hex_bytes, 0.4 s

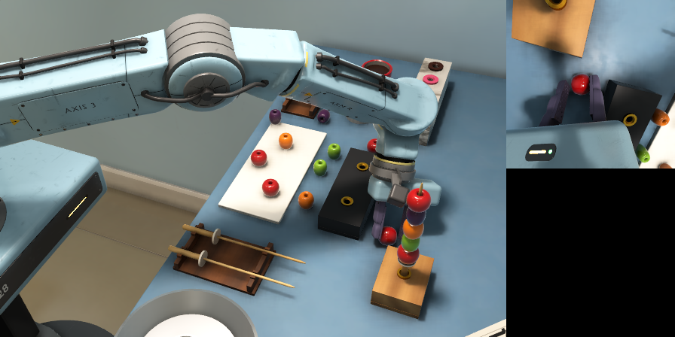R 166 713 616, -17 86 -47, -98 -21 -4, 33. Camera 740, -4 68 73, 100 5 0

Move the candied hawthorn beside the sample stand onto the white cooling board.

7FF80180A80A81380EAAB
